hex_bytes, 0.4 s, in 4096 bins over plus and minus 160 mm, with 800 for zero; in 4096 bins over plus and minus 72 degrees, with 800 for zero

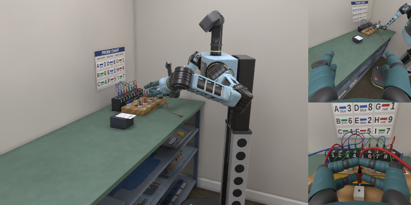R -49 551 2170, -93 4 35, 35 1 94, 0, tips 19 -6 108, 19 5 107, -19 10 107, -19 -10 108. L 33 293 1183, -30 41 86, 94 0 33, 112, tips 19 66 131, 19 -66 131, -19 -66 131, -19 66 131. Base. Camera 685, 0 28 96, 100 0 0

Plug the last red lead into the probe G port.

7D37FA80280A7F67FDFFF800800800800800800800800800800800800800800800800800800000800800800800800800800800800800800800800800800
